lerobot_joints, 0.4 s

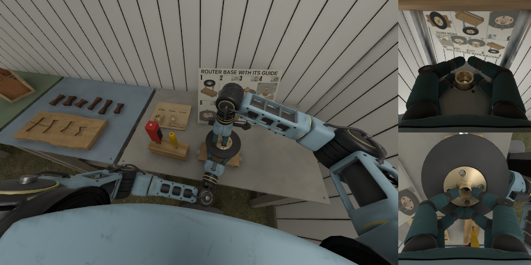R joints 67 22 -77 103 -110 98 79, 413 -23 169, 0 0 -100, -100 3 0, 16, tips 18 -15 131, 19 17 131, -19 5 127, -19 -7 128. L joints 23 17 -96 90 -78 -79 19, 408 -40 110, 97 -21 11, 21 98 0, 3, tips 18 12 127, 19 -7 126, -19 -24 131, -19 23 131. Torso joints 814. Base. Head 10 57. Camera 122 12 651, 53 10 -84, 17 -98 0
{"right_j1.pos": 67.3, "right_j2.pos": 21.8, "right_j3.pos": -77.2, "right_j4.pos": 102.6, "right_j5.pos": -109.9, "right_j6.pos": 97.9, "right_j7.pos": 78.8, "right_grip.pos": 15, "right_thumb_x.pos": 17.9, "right_thumb_y.pos": -15.3, "right_thumb_z.pos": 131.0, "right_index_x.pos": 18.6, "right_index_y.pos": 17.3, "right_index_z.pos": 131.3, "right_middle_x.pos": -18.6, "right_middle_y.pos": 5.3, "right_middle_z.pos": 127.5, "right_ring_x.pos": -18.6, "right_ring_y.pos": -6.9, "right_ring_z.pos": 127.5, "left_j1.pos": 23.3, "left_j2.pos": 16.7, "left_j3.pos": -95.6, "left_j4.pos": 90.1, "left_j5.pos": -77.5, "left_j6.pos": -79.1, "left_j7.pos": 19.1, "left_grip.pos": 3, "left_thumb_x.pos": 18.4, "left_thumb_y.pos": 12.5, "left_thumb_z.pos": 127.4, "left_index_x.pos": 18.6, "left_index_y.pos": -6.8, "left_index_z.pos": 126.0, "left_middle_x.pos": -18.6, "left_middle_y.pos": -24.2, "left_middle_z.pos": 131.3, "left_ring_x.pos": -18.6, "left_ring_y.pos": 23.3, "left_ring_z.pos": 130.7, "t1.pos": 814.5, "forward.pos": 0.0, "left.pos": 0.0, "turn_left.pos": 0.0, "pan.pos": 10.1, "tilt.pos": 57.1}

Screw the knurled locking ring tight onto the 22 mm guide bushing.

{"right_j1.pos": 62.4, "right_j2.pos": 21.0, "right_j3.pos": -70.8, "right_j4.pos": 100.1, "right_j5.pos": -114.3, "right_j6.pos": 102.0, "right_j7.pos": 134.5, "right_grip.pos": 2, "right_thumb_x.pos": 18.1, "right_thumb_y.pos": -4.0, "right_thumb_z.pos": 126.6, "right_index_x.pos": 18.6, "right_index_y.pos": -0.3, "right_index_z.pos": 124.4, "right_middle_x.pos": -18.6, "right_middle_y.pos": -0.2, "right_middle_z.pos": 124.8, "right_ring_x.pos": -18.6, "right_ring_y.pos": -0.8, "right_ring_z.pos": 124.9, "left_j1.pos": 23.3, "left_j2.pos": 16.7, "left_j3.pos": -95.6, "left_j4.pos": 90.0, "left_j5.pos": -77.5, "left_j6.pos": -79.0, "left_j7.pos": 19.2, "left_grip.pos": 3, "left_thumb_x.pos": 18.4, "left_thumb_y.pos": 12.5, "left_thumb_z.pos": 127.4, "left_index_x.pos": 18.6, "left_index_y.pos": -6.9, "left_index_z.pos": 125.9, "left_middle_x.pos": -18.6, "left_middle_y.pos": -6.7, "left_middle_z.pos": 126.0, "left_ring_x.pos": -18.6, "left_ring_y.pos": 6.1, "left_ring_z.pos": 125.0, "t1.pos": 814.7, "forward.pos": 0.0, "left.pos": 0.0, "turn_left.pos": 0.0, "pan.pos": 10.0, "tilt.pos": 57.0}
